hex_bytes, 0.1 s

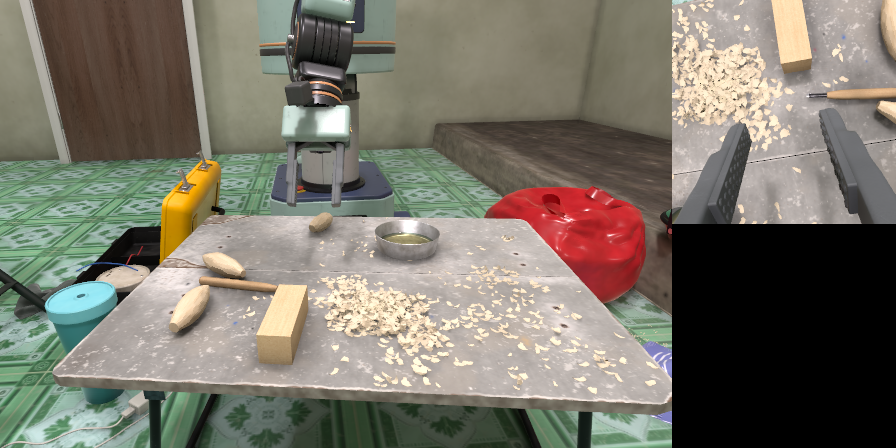R -32 176 520, -5 82 -57, -100 0 8, 46. Camera 576, -1 36 93, 100 2 0

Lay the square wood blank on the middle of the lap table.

81282887F7F683780A6CD
